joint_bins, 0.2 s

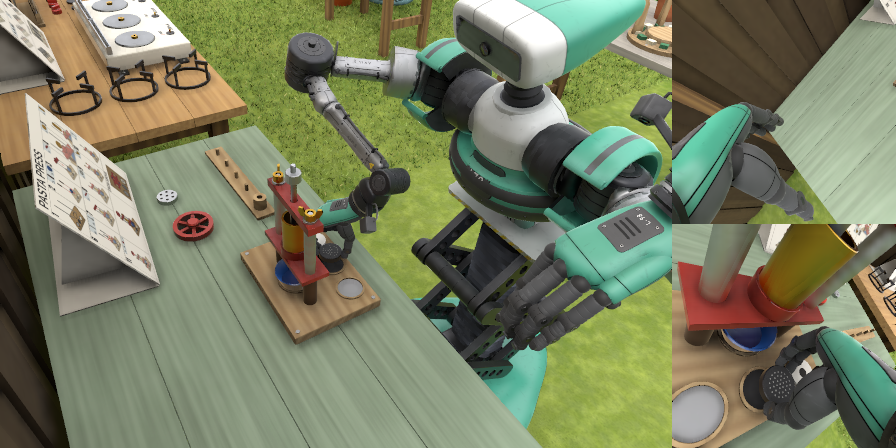R joints 116 32 -111 129 65 -102 141, 425 -105 816, 1 -2 -100, 71 -71 2, 43, tips 15 14 125, 24 72 125, 6 72 125, -10 42 56, -22 42 51. L joints 104 66 -28 90 86 -115 4, 459 398 1185, 0 0 -100, -95 30 0, 96, tips 15 12 123, 21 -106 124, 4 -106 125, -13 -107 122, -28 -104 102. Torso joints 158. Base. Camera 836 561 1592, -40 -63 -67, -86 51 3

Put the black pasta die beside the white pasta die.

126 124 129 124 129 127 129 75 128 128 128 128 128 128 128 128 128 128 128 128 128 128 128 128 128 128 128 128 128 128 255 128 128 128 128 128 128 128 128 128 128 128 128 128 128 128 128 128 128 128
